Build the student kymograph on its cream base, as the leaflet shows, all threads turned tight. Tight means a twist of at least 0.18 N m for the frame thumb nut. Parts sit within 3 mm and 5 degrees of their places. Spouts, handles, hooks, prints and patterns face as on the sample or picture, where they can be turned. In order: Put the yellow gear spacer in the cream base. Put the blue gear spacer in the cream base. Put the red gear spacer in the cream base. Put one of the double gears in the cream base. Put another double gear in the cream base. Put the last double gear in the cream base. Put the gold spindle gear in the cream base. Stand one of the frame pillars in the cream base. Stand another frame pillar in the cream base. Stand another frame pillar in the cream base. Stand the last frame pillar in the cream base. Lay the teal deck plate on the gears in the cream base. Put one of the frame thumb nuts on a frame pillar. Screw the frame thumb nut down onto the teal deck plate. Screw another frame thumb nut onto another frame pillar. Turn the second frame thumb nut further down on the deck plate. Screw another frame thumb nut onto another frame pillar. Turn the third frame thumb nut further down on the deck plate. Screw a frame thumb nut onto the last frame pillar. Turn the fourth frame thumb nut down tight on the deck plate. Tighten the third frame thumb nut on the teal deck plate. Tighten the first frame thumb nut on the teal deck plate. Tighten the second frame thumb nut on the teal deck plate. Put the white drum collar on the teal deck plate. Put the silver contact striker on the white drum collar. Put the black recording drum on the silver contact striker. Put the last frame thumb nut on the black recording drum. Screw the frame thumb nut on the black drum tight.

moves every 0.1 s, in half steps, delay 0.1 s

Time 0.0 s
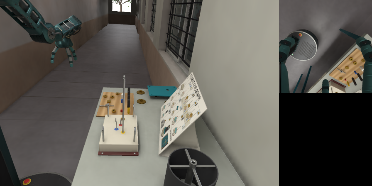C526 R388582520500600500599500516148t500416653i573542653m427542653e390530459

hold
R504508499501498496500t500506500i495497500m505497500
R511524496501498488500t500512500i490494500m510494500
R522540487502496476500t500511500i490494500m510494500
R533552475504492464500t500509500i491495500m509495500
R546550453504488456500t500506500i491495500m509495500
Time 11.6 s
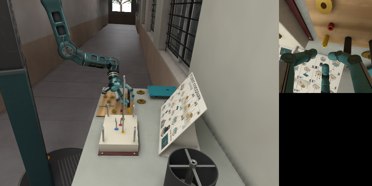C526 R489622475560576476546492589026t500469653i507504645m479512652e407553478

Ri484491486
Ri485491485
Ri486492484
Ri488493483
Ri492495485
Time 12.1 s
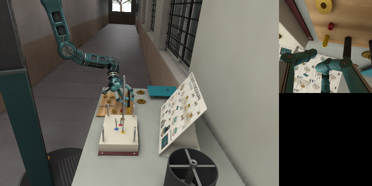C526 R489622475560576476546492589032t500469652i485491624m479512652e407553478

Ri495497488
Ri498499490
R500502500i499500491
R500510500t500504497i500500492
R501522498t500505496i501500492
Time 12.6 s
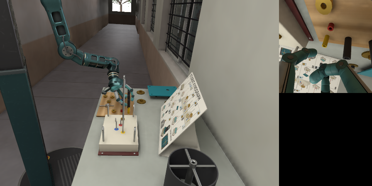C526 R489623475560576476546492589035t500470652i480489607m479512652e408552478

R502534497i501501492
R501542496t500504496
R500538497t500503498
R501530498
R500520500
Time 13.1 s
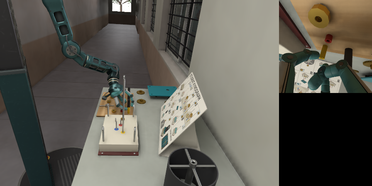C526 R490633474560576476546492589029t500476647i482489599m479512652e413551480

R500512500
R500506500
hold
hold
Rt500509500m509495500
Rm509495501
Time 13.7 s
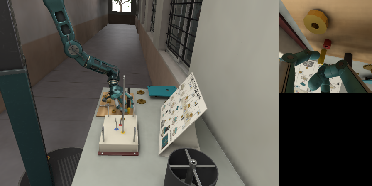C526 R490635474560576476546492589029t500477647i482489599m479512652e414551481

Rt500507500m510494500
Rm507496500
Rt500505496m510494498
Rt500504495m513493496
Rt500503496m515492494
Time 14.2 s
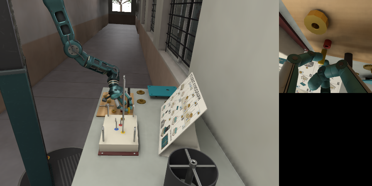C526 R490634474560576476546492589017t500484646i482489599m489506654e414551481

Rt500505495m516491492
Rt500508494m514492491
Rt500512492m508495493
hold
hold
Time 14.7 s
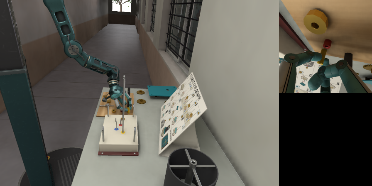C526 R490635474560576476546492589015t500482645i482489599m492504653e414551481

R500490500
R500478500
R498460499
R498446496504500501500
R495432482514498505500
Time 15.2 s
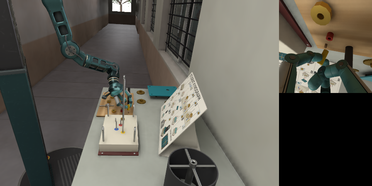C526 R489628474560577477546491589015t500483644i482489599m491505653e411552479

R493422468524496507500
R489414456529494508500
R486408446530490506500
R486404444528486502500
R487404445522484501500
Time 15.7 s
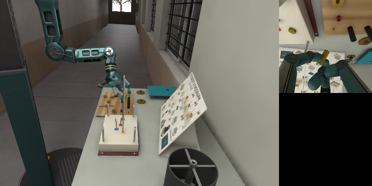C526 R486606464555583499541473587015t500484644i482489599m491505653e397553473

R487406445514482498500
R489410443507480493500
R493412441500478490500
R495412438492476487500
R496414436489474485500
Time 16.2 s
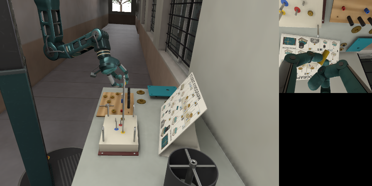C526 R484581449558580517523464590015t500484644i482489599m491505653e395553473

R500416434488474486500
R502418431484476489500
R503420426480478491500
R504424425477480494500
R506430426476482496500
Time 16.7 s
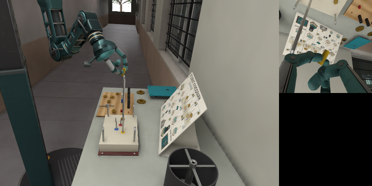C526 R484558430562576519498477597015t500484644i482489599m491505653e404553467

R505446437479486495500
R503466451483488496500
R502490470490492498500
R500504486
R500508497498500499500
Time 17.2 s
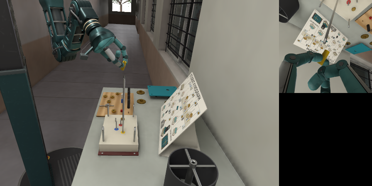C526 R485549416563576515487492599015t500484644i482489599m491505653e413550457

R500504500
hold
hold
R500500500496500492500
R501502498490500486500
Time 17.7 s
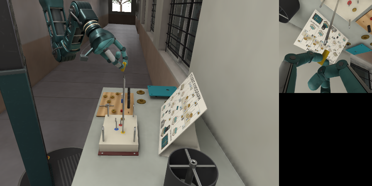C526 R485549416564576514487493599015t500484644i482489599m491505653e412551458

R501506498484502477500
R501506498479502471500
R498504499481502472500
R498504499487502481500
R500504500492500490500
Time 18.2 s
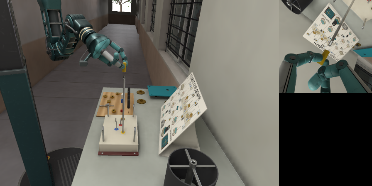C526 R485550415579562503488510599015t500484644i482489599m491505653e400553469

R501502498498500496500
R501500498
hold
hold
R500506500
R500512500
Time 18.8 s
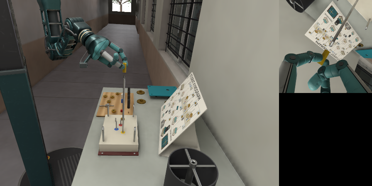C526 R485551415580559502489512599015t500484644i482489599m491505653e398553471

R500516500
R500518500
R500518500
R499516502
R500514500
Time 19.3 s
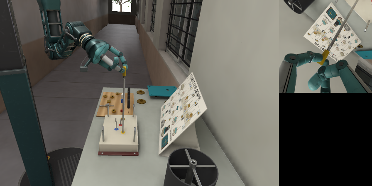C526 R485555415580560502489512599015t500484644i482489599m491505653e396553473

R500512500
hold
hold
hold
R500514500504500505500
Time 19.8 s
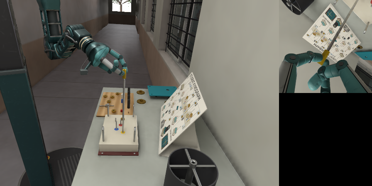C526 R485557415580559502489512599015t500484644i482489599m491505653e395553474

R500532500508498513500
R501546498512498518500
R501554498515500520500
R500558500516500523500t500504502m501499500
R500558500516498523500t500508501m502499499
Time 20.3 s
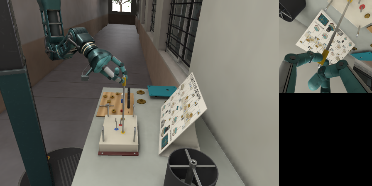C526 R485566415573568508487502599016t500484644i482489599m490506653e398553471

R500560500512498518500t500511499m503498498
R502560501508500510500t500513495m506497496
R502562504t500513492m510494495
R501562506t500508494m514492492
R501562506
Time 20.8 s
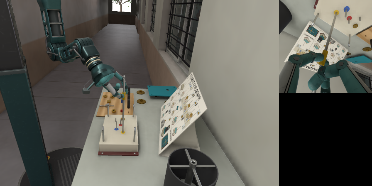C526 R485583415563576515487492599017t500487647i482489599m487508654e400553469

R499562504
R499562504
R500562503
R500562503
R500562503
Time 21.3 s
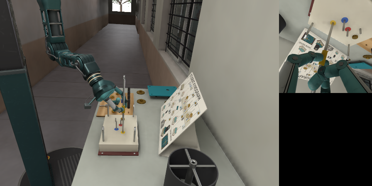C526 R485599415563576515487492599016t500486646i482489599m488507654e399553470

R499562504
R498560503
R499560502
R500560503
R500550503
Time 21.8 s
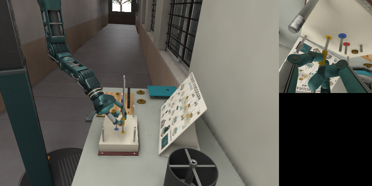C526 R485615415563576515487492599016t500486646i482489599m488507654e401553469

R498538503
R499526502
R500518503
hold
hold
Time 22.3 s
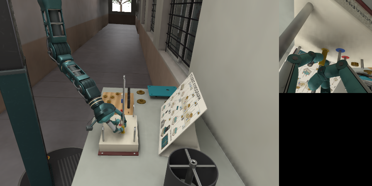C526 R485625415563576515487492599016t500485646i482489599m488507654e403553466

hold
Rt500481503m491505499
Rt500486499
Rt500486499m491505499
Rt500497499m492505500
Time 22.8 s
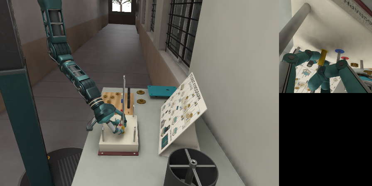C526 R485625415563576515487492599027t500474647i482489599m484509652e403553466

Rt500503500m497502500
Rt500505501m500500501
hold
hold
Rt500501501
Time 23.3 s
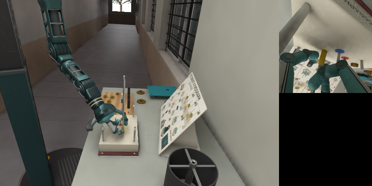C526 R485625415563576515487492599031t500475646i482489599m479512653e403553466

hold
hold
R500492500
R498480499
R496464499
R492454504
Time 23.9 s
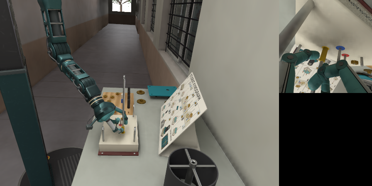C526 R485621415563576515487492599029t500476647i482489599m480512653e401553468

R479446512
R468444521
R469452520
R477468516
R487484508
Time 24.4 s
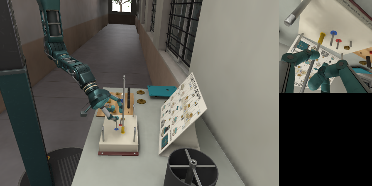C526 R479609419563576514487492599029t500476647i482489599m480512653e395553474

hold
hold
hold
hold
R495492511496494502500t500456505i528516548m502499499
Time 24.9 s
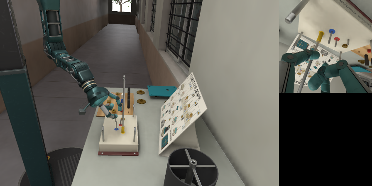C526 R478608419563576515487492599029t500476647i482489599m480512653e393553476

R489484526494486505500t500462505i537521553
R484474550489478509500
R482466571484470513500t500491499i521512516
R491464589481464516500t500495500
R503466600481464516500t500490501i501501501
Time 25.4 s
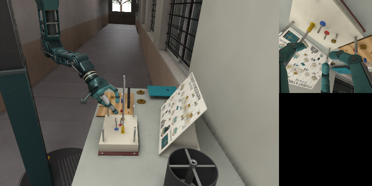C526 R474601435552584518465502594054t500436653i517510652m481511652e386552481

R511470603482464515500t500498502i489494495m512493495
R515472604482464515500t500496499i501500500m501500500
R517472605481462516500t500505499
R516472606481462516500t500509499
R513474607484462516500t500515499
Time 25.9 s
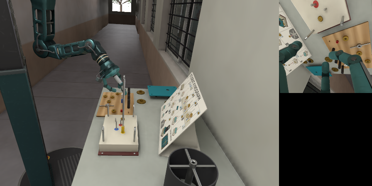C526 R477593462532593515435510576053t500435653i517510652m483510652e382552474

R509474609485466514500t500517500
R506474609489474512500t500513500
R505472608491480509500t500512500
R504474603493484507500t500512500
R505476594495486507500t500512500
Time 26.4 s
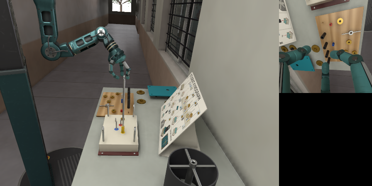C526 R478586491520597510419511558039t500457653i518510652m482510652e394553472

R504482571497490505500t500512500
R501488547498492503500t500512500
R499494522500496503500t500512500
Rt500506498i492495497m508496497
Rt500518492i477486486m523487486
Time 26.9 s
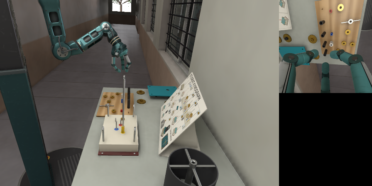C526 R478583502517598509416510553026t500475652i517510652m483510652e401553475

Rt500504500i502501500m498501501
Rt500507499i496498498m504498498
R502508501t500494504i512507506m488507506e500506500
R502518501e500518500
R500530500t500496502e500532500
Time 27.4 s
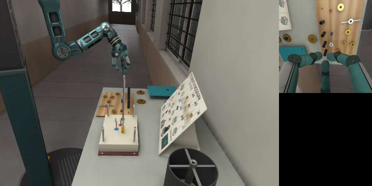C526 R478585502517598509416509553020t500480652i515509652m485509651e401555475

R500540500e498540499
R500550500e497542498
R500550500e497542498
R500544500e498542499
R500540500e500542500
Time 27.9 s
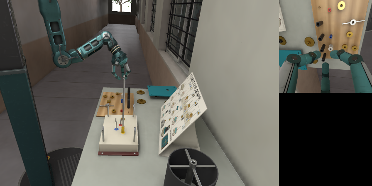C526 R478597502517598509416509553026t500479652i518511653m482511653e401566475

R500540500e500542500
R500542500e500542500
R500542500e500542500
R500542500e500542500
R500542500e500542500
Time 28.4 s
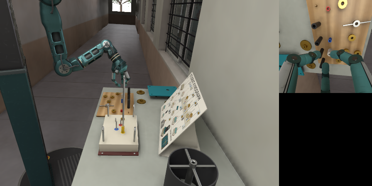C526 R478608502517598509416509553026t500479652i518511653m482511653e400575475

R500540500e500542500
R500540500e500542500
R500540500e500542500
R500540500e500542500
R500534500e502542501
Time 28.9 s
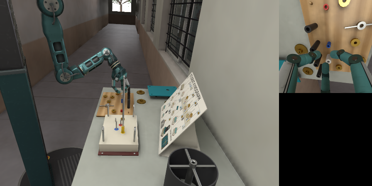C526 R478620502517598509416509553026t500479652i518511653m482511653e400589475

R500522500e505536503
R500510500
hold
hold
hold
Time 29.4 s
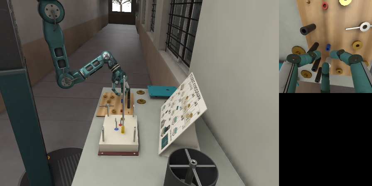C526 R478623502517598509416509553026t500479652i519511653m482511653e401593475

hold
R500512500
R500524500
R498538499
R500544500
R500542500
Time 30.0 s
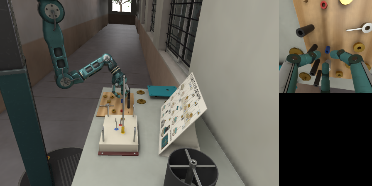C526 R478628502517598509416509553026t500479652i519511653m481511653e400593474

R500534500
R500522500
R500514500
hold
hold
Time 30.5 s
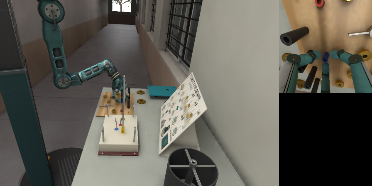C526 R478635502517598509416509553026t500479652i519511653m481511653e398593473

hold
Rt500505500i495497500m504497500
hold
Rt500505500i495497500m505497500
Rt500505500i495497500m505497500
Rt500505500i495497500m505497500
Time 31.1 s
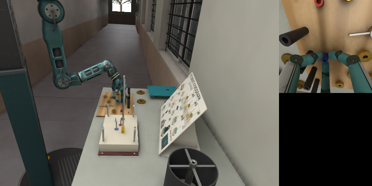C526 R478636502517598509416509553016t500484652i514508653m486508653e398593473

Rt500505500i495497500m505497500
Rt500501499i497498498m503499498
Rt500504498i493496496m507496496
Rt500506496i491495494m509495494
hold
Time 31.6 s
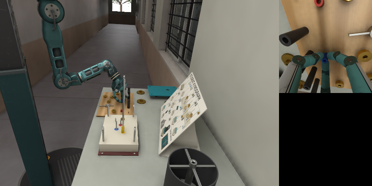C526 R478636502517598509416509553010t500486653i511506653m488507653e398593473

R500496500
R500486500
R500472500
R500458500
R499450492500502500500
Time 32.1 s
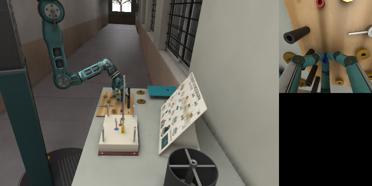C526 R478633502517598509416509553009t500487652i511506652m489506652e398593474

R499448477500504500500
R501454454499508502500
R501462430499514502500
R499468411500520500500
R497472403500526500500
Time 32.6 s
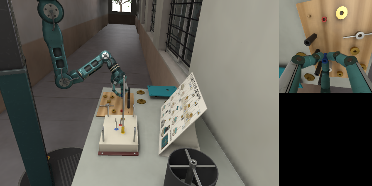C526 R478619490517598508420509560009t500487652i511506652m489506652e399593473

R498474401498534499500
R500474400497542500500
R500474400499544502500
R500476400499544502500
R501480398497540500500
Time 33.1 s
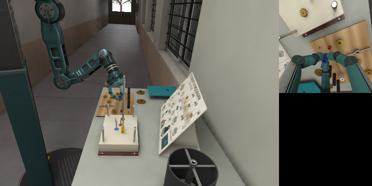C526 R477612463518598502445509583009t500487652i511506652m489506652e403593473

R501484398497532500500
R502490399499528502500m507495496
R504498397499528502500
R505502399497528500500
R506504404498526499500i493495496m507494496
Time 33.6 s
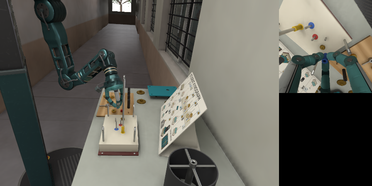C526 R478609435517598496472508596009t500487652i511506652m489506652e412592468

R505502423498522499500i493495496m507494496
R503502446497516500500i493495496m507494496
R502502470497510500500i493495496m507494496
R501500488t500506497i493495496m507494496
Ri493495496m507494496
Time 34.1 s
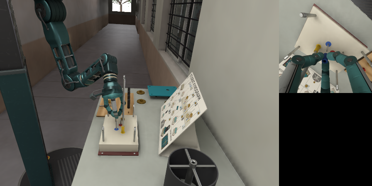C526 R479610419517598493487509599009t500487652i511506652m489506652e416591464

Ri493494496m507494496
Ri493494496m507494496
R499504502i493494496m507494496
R499512502i493494496m507494496
R498518503i493494496m507494496
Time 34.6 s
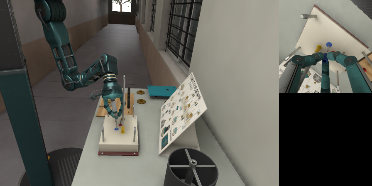C526 R478611419516598493487510599009t500487652i511506653m489507652e415591464

R498520503501500498500i493494496m507494496
R499520502i493494496m507494496
R500520500i493494496m507494496
R502524501i493494495m507494496
R502532501i493494495m507494496
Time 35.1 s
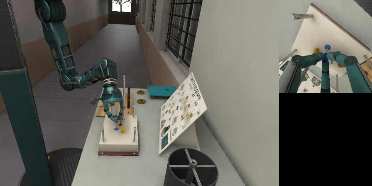C526 R478617420517598493487509599009t500487652i511506653m489506652e413592465

R500538500i493494496m507494496
R500538500i493494496m507494496
R500532500i493494496m507494496
R500522500i493494496m507494496
R499512502i493494496m507494496
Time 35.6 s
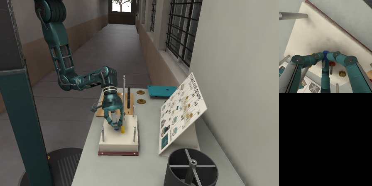C526 R479625420517598493487509599009t500487652i511506652m489506652e410592466

Ri493494496m507494496
Ri493494496m507493496
Ri493494496m507493496
Ri494494496m506493496
Rt500503499i497497498m503497498
Rt500501500i499500500m501500500
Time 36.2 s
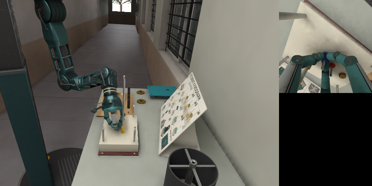C526 R478626420517598493487509599009t500487652i510506652m489506652e409592467

Rt500499500i501500500m499500500
Rt500498500i502501500m499501500
Ri502501500m498501500
Rt500497500i503502500m497501500
Rt500494500i506504500m495503500
